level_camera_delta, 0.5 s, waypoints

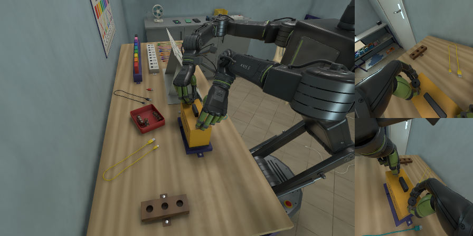R 56 426 591, 25 95 -20, -62 0 -78, 24, tips 15 27 125, 23 67 126, 7 67 125, -9 41 65, -21 39 59. L 82 426 457, -29 95 6, 17 -1 99, 25, tips 16 -27 125, 24 -67 125, 7 -68 126, -9 -40 66, -21 -39 59. Base. Camera 566, 0 67 74, 100 0 0

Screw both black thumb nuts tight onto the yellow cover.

R500501501500503501479t502527490i499485495m499487494r500500497l501500497 L501500500500512500480t500488497i499506499m500506498r500500497l500499498 B500500500
